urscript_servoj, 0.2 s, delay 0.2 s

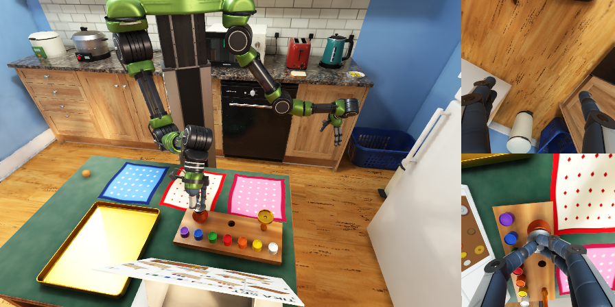R joints -17 23 102 -27 -95 -143, 606 -110 917, 0 1 -100, -87 49 0, 1, tips 0 -10 145, 12 5 146, -12 10 147. L joints 65 31 64 -38 -110 -74, 253 740 772, 0 0 -100, -100 0 0, 126, tips 0 75 145, 12 -74 147, -12 -74 147. Torso joints 561. Base. Camera 1105 -160 1534, -74 25 -63, 32 95 0
servoj([-0.2970, 0.4031, 1.7872, -0.4779, -1.6525, -2.4976]) # right
rq_move(254) # right
set_thumb([0.000, -0.010, 0.145]) # right
set_index([0.012, 0.005, 0.146]) # right
set_middle([-0.012, 0.010, 0.147]) # right
servoj([1.1333, 0.5481, 1.1154, -0.6680, -1.9205, -1.2864]) # left
rq_move(0) # left
set_thumb([0.000, 0.075, 0.145]) # left
set_index([0.012, -0.074, 0.147]) # left
set_middle([-0.012, -0.074, 0.147]) # left
set_torso([0.561])
set_base([0.000, 0.000, 0.0000])

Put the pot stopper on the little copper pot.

servoj([-0.2953, 0.3911, 1.7779, -0.4752, -1.6335, -2.4881]) # right
rq_move(255) # right
set_thumb([0.000, -0.002, 0.142]) # right
set_index([0.012, 0.002, 0.145]) # right
set_middle([-0.012, 0.002, 0.144]) # right
set_base([0.000, 0.000, -0.0004])
